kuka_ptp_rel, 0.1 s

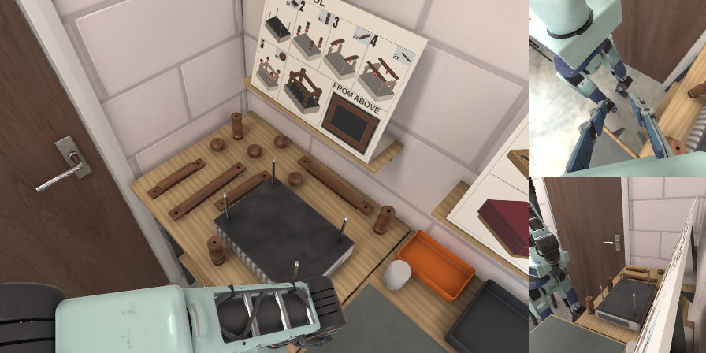R joints 49 29 24 110 -2 78 17, 304 -118 217, -45 39 -81, 64 77 1, 49. Torso joints 417. Base. Camera 274 -297 924, 42 46 -79, 73 -68 -1

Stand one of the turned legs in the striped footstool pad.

PTP_REL {A1 -1.75, A2 0.72, A3 0.82, A4 -0.09, A5 -3.09, A6 -0.03, A7 -2.65}
